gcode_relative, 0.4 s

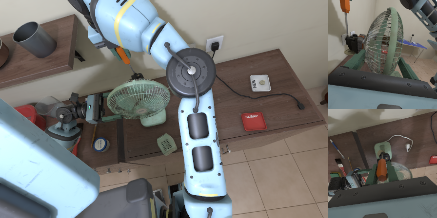R 596 -158 404, 2 -1 -100, -7 -100 1, 25. L 480 -63 281, -13 -99 -7, -99 13 0, 93. Base. Camera 170 -266 786, 42 6 -91, -26 -95 -18

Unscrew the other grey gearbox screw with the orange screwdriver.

T1 G91 G1 X0.3 Y0.4 Z0.0 A-0.3 B0.2 C2.7 S0.0
T2 G91 G1 X0.0 Y0.0 Z0.0 A0.0 B0.0 C0.0 S92.4
